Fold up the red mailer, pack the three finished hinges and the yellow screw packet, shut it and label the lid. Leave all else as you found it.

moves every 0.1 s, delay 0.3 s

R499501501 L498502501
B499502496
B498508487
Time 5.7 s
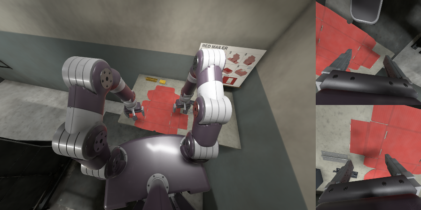C559 R539686349500600500401500486094e537563333 L457670333500600501401500486094e449551305

B496515474
L497501500 B494523461
B493530450
R497501500 B492535441
B491540432
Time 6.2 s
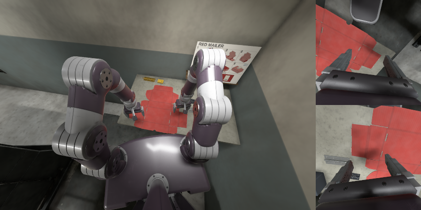C559 R539686349499600500401499486094e536563332 L456670332500600501401500486094e448551304

B491543427
B492546424
B491544426
B490542428
B491540432
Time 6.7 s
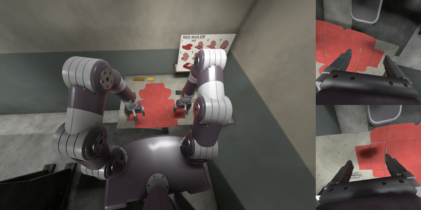C559 R542686348500600500401500486094e542563332 L460671331500600500401500486094e455551301

B492536439
B493530449
B494524459
B496516472
B498509485
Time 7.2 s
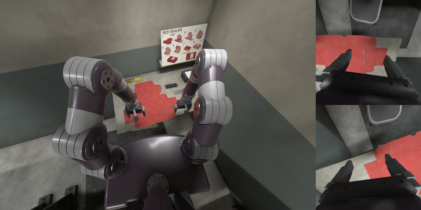C559 R542686348500600500401500486094e542563331 L460671331500600501401500486094e455551302

hold
hold
hold
hold
hold
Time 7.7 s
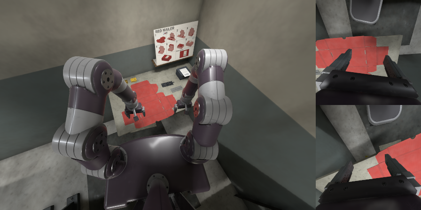C559 R542686348500600500401500486094e541563330 L459671331500600501401500486094e454551302

hold
hold
hold
L501502501
L503505508503497498500
L506512522507493496500
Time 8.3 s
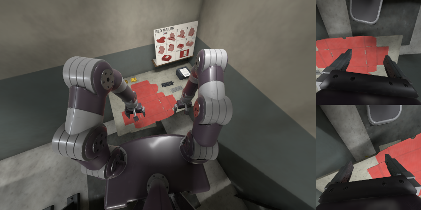C559 R542686348500600500401500486094e541563330 L459671331500600501401500486094e454551302

L507519539511489494500
L502525553515484495500e499524527
L490530562518480498500
L475535564520476502500e497537535
L459536557520474508500e496541531
